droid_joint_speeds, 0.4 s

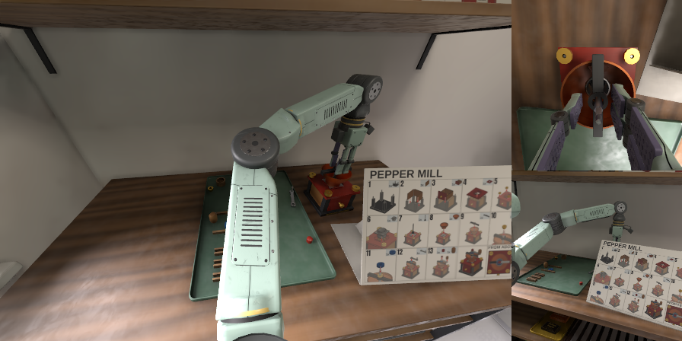R joints -10 114 85 65 70 104 15, 766 -254 171, 0 0 -100, -96 -29 0, 38. Torso joints 608. Base. Camera 245 5 495, 82 5 -57, 6 -100 0

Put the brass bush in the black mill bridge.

[-0.28, 0.08, -0.13, 0.20, -0.10, 0.09, 0.02, 0.68, 0.000, 0.000, 0.000, 0.000]
